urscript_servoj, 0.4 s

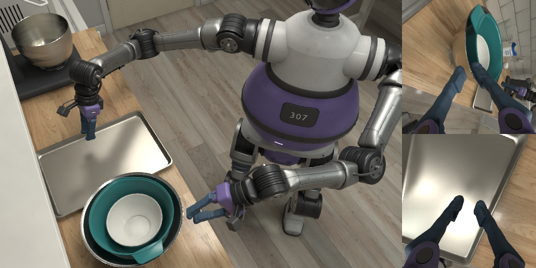R joints -7 69 29 96 -113 94 33, 414 -628 85, 30 -8 -95, -59 -79 -12, 22. L joints 65 -12 -48 61 -126 57 -112, 611 -212 147, 35 -76 -55, 10 -55 83, 13. Torso joints 252. Camera 974 -87 970, -59 -18 -79, -29 96 0
servoj([-0.1267, 1.2110, 0.5032, 1.6833, -1.9695, 1.6436, 0.5784]) # right
rq_move(200) # right
servoj([1.1298, -0.2026, -0.8435, 1.0633, -2.1918, 0.9918, -1.9562]) # left
rq_move(222) # left
set_torso([0.252])

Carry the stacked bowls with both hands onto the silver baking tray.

servoj([0.3851, 1.2684, -0.0085, 1.5044, -1.7597, 1.5382, 0.4644]) # right
servoj([1.1282, -0.2025, -0.8438, 1.0619, -2.1911, 0.9903, -1.9583]) # left
set_torso([0.253])
